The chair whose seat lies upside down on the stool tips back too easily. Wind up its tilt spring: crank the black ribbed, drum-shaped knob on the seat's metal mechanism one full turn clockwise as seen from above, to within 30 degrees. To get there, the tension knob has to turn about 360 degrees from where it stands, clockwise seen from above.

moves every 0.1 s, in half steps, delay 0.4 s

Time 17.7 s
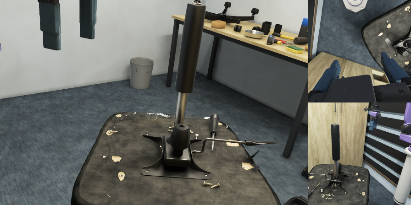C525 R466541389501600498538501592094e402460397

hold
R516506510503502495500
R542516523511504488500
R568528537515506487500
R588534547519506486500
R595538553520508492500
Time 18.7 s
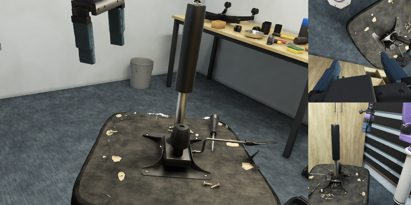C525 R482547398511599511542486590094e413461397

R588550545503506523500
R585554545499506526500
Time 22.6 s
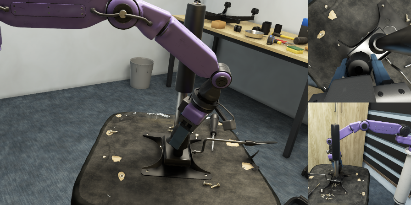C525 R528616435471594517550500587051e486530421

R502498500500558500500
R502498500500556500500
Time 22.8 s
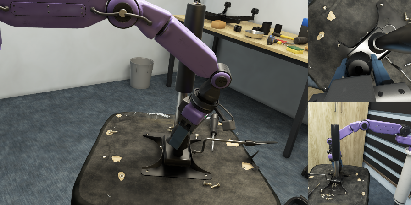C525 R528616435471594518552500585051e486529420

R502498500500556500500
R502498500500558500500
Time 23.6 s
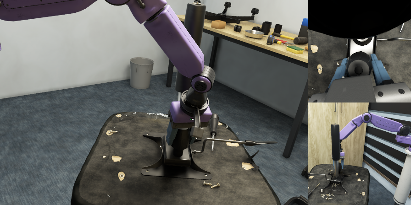C525 R528616435494594533598500519051e483517415

R502498498500556500500
R502498498500556500500
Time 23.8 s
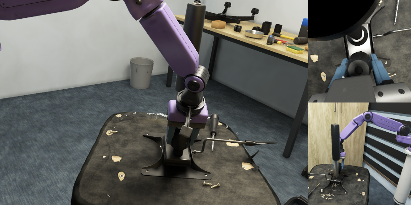C525 R529616436499594534600500504051e481515414

R502498498500556500500
R502498498500556500500
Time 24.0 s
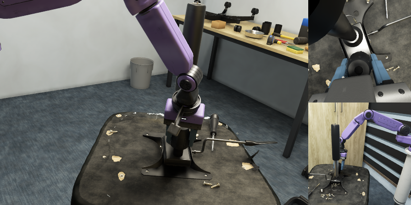C525 R529616435507594533598500478051e480512414

R502498498500556500500
R502498498500556500500
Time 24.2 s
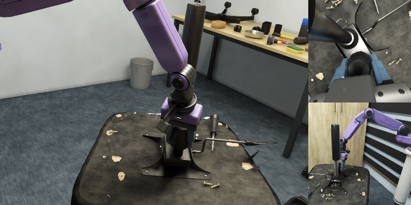C525 R529616435512594532593500464051e479509414

R502498498500548500500
R500498498500538500511
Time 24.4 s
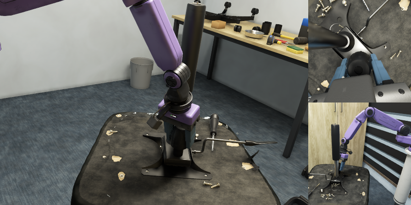C525 R529616435520594527581500441051e479507416

R500498498500522500500
hold
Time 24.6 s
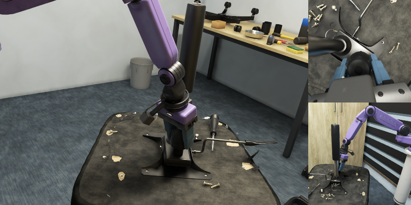C525 R529616435524594524571500430051e478506418

hold
hold
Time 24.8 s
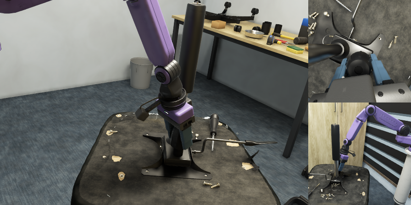C525 R529616435529594519555500416051e478504420

hold
hold
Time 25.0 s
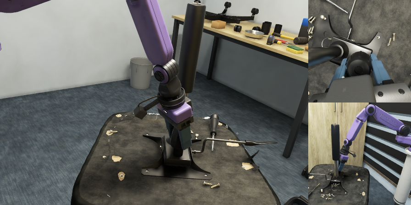C525 R529616435530594517550500413051e478504421

hold
hold
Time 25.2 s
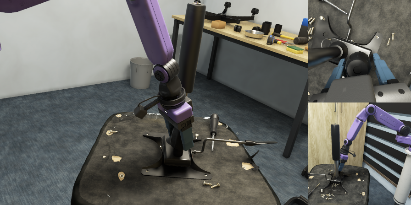C525 R530615435530594517549500413062e478504421

R500502502500484500500
R500502502500464500500
R500500500500448500500
R498500502500438500500
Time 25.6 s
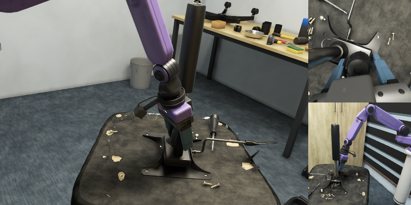C525 R529615435530594517549500413062e478504421

R498500502500432500500
R498500502500432500500
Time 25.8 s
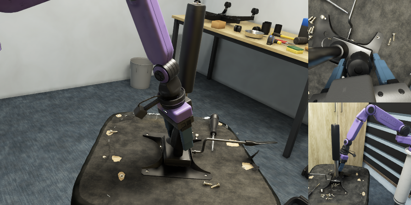C525 R529615435529594518553500415062e478504420

R498500500502434500500
R498500500502434500500
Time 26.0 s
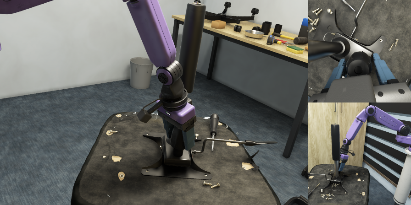C525 R529615435525594523568500427062e478506418

R500500500500432500500
R498500502500432500500
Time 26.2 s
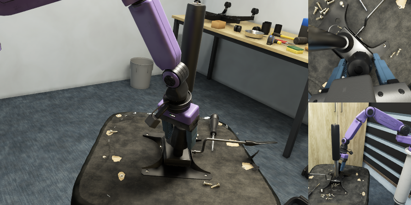C525 R529615435518594529585500447062e479508415

R498500502500434500500
R498500500500434498500
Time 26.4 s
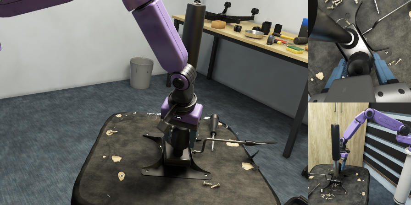C525 R529615435510594533595500470062e479511414

R498502500500434498500
R498502500500434500500
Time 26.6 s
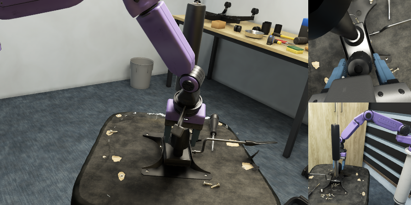C525 R529615435501594534600500496062e481514413

R498500500500432500500
R498500498500434500500
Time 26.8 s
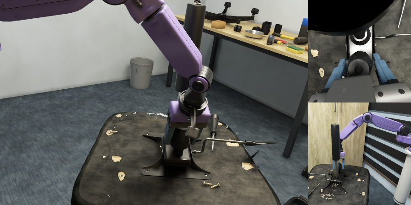C525 R528615435492594533598500521062e482518413

R500500500500446500500
R500500500500458500476
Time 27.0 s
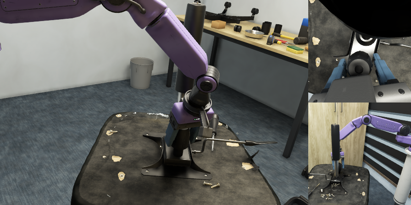C525 R528615435485594531589499545062e483521415

R500500500500476500500
hold
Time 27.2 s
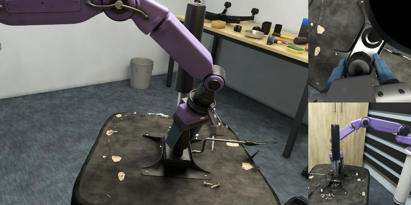C525 R528616435479594527579500562062e484526417

hold
hold
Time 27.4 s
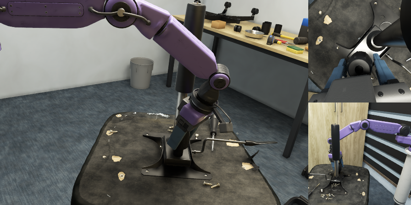C525 R528616435473594521561500579062e485529419

hold
R500500500500502500500
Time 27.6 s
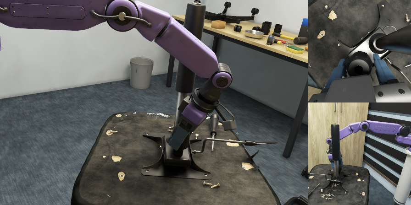C525 R528615435470594517549500587062e485531420

R500500500500514500500
R500500500500530500500
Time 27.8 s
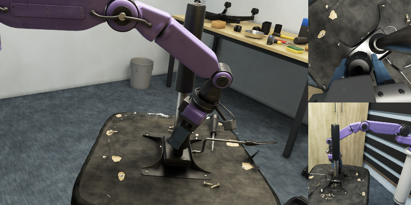C525 R528615435470594517549500587050e485531420

R500500500500544500500
R502500502500554500500
R502500502500558500500
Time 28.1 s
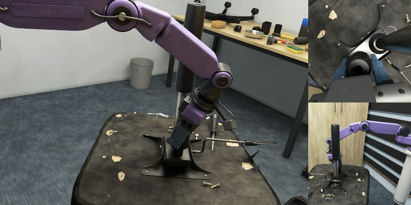C525 R528615435470594517549500587050e485531420

R502500502500558500500
R502500500500558500500
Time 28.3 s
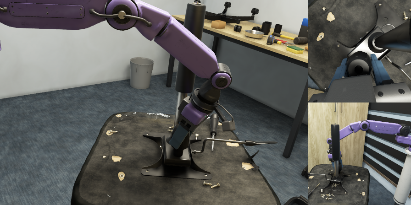C525 R528615435472594520557500582050e485529419

R502502500500558500500
R502502500500556500500
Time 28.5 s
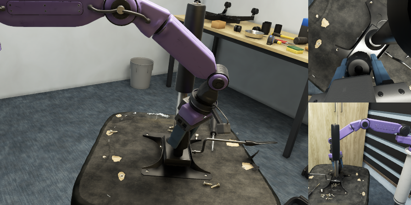C525 R528615435476594525571500570050e485526417

R502502500500556500500
R502502500500558500500
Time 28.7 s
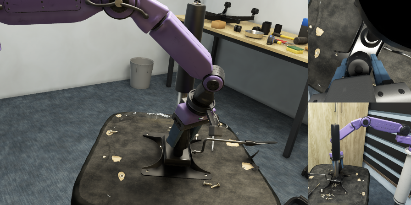C525 R528615435482594529584500554050e484523415

R502502500500558500500
R502502500500556500500
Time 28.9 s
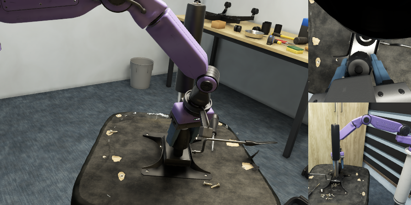C525 R528615435488594532594500535050e483519414

R502502500500556500500
R502502500500556500500
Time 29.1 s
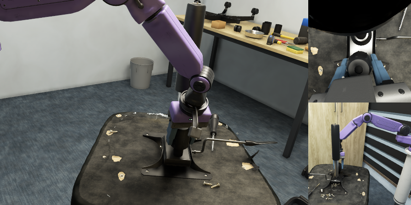C525 R528615435495594534599500515050e482516413

R502502500500556500500
R502502498500556500500
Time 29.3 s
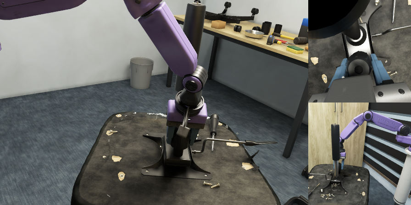C525 R529615435502594534600500494050e481513413

R502502498500556500500
R502502498500558500500
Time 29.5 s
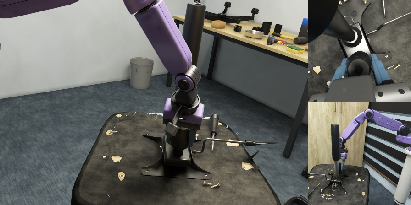C525 R529615435509594533597500474050e480511414

R502502498500556500500
R502502498500548500500
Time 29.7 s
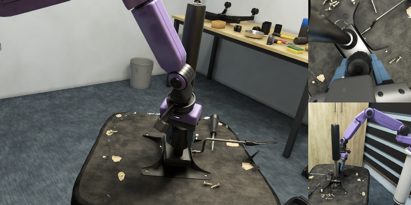C525 R529615435514594531591500459050e479508415

R502502498500536500511
R502502498500522500500
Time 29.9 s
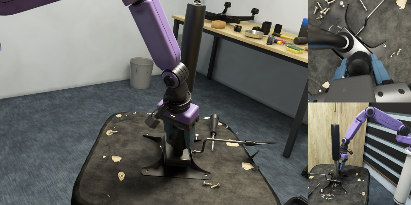C525 R529615435522594527578500437050e478506416

hold
hold
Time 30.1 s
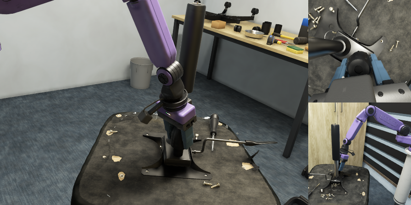C525 R529615435527594522564500423050e478505419

hold
hold
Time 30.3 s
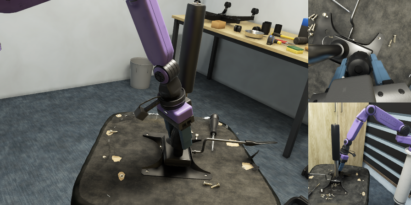C525 R529615435529594518553500415050e478504420

R500500502500482500500
R500500502500464500500
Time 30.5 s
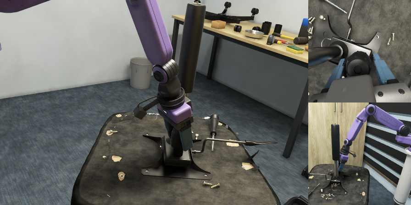C525 R529616435530594517549500413061e478504421

R500500502500448500500
R497498503500438500500
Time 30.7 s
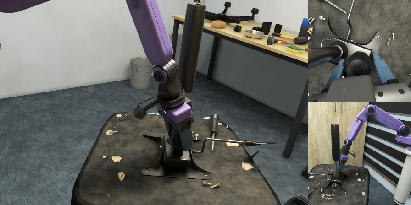C525 R529616435530594517549500413061e478504421

R498498502500434500500
R498500502500432500500
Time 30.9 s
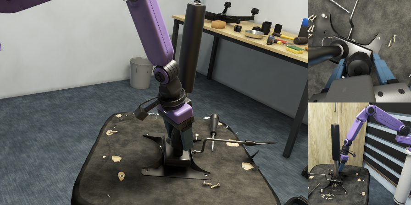C525 R529616435528594519557500418061e478504420

R498500500500432500500
R500500500500434500500
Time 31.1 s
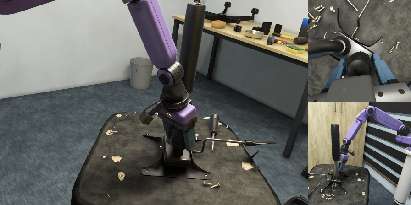C525 R529616435524594525573500431061e478506418

R500500500500434500500
R498500502500434500500
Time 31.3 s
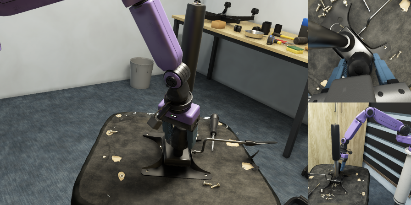C525 R529616436517594530588500452061e478508415

R498500502500434500500
R498500500500434500500
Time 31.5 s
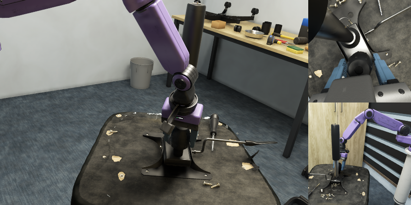C525 R529615435508594533597500477061e479510414

R498500500500434500500
R498500500500434500500
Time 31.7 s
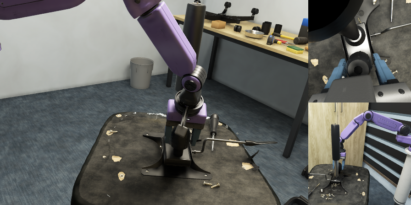C525 R529615435500594534600500502061e481514413

R498500500500434500500
R498500500500434500500
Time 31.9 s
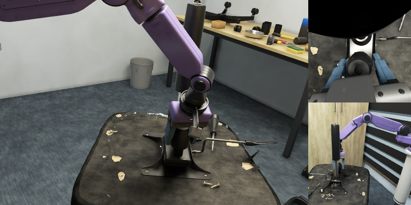C525 R528615436491594533596500527061e482517414

R498500500500444500500
R500500498500458500476
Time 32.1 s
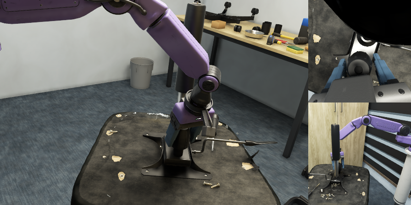C525 R528615435483594529586500551061e483521415

R500500500500478500500
R500502500500494500500
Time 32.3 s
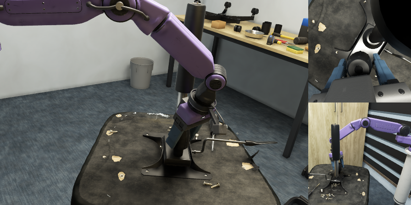C525 R528615435476594524571500571061e484525417

hold
R500500500500502500500
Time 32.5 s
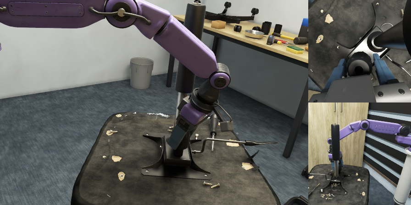C525 R528615435472594519555500583061e485529419

R500500500500514500500
R502500500500528500500
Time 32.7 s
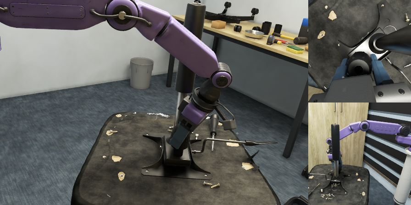C525 R528615435470594517550500587050e485530420

R502500500500544500500
R502500502500554500500
R502500500500556500500
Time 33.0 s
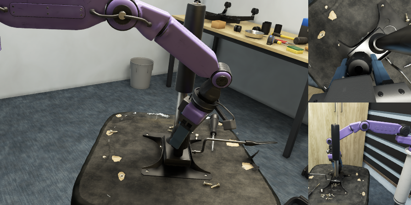C525 R528615435470594517550500587050e485530420

R502500500500556500500
R502500500500558500500
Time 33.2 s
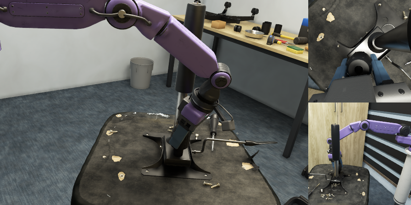C525 R528615435472594520557500582050e485529419

R502500500500558500500
R502500500500556500500
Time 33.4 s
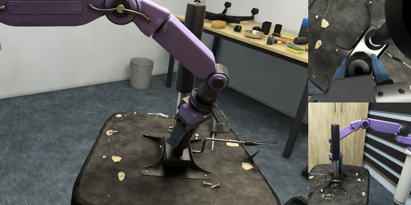C525 R528615435475594523568500573050e485526417

R502500500500556500500
R502500500500556500500
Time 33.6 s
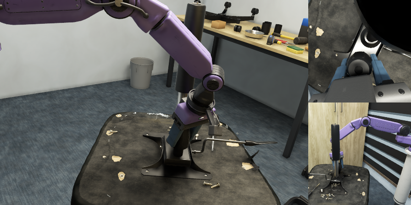C525 R528615435482594529584500554050e484523416

R502500500500556500500
R502500500500556500500
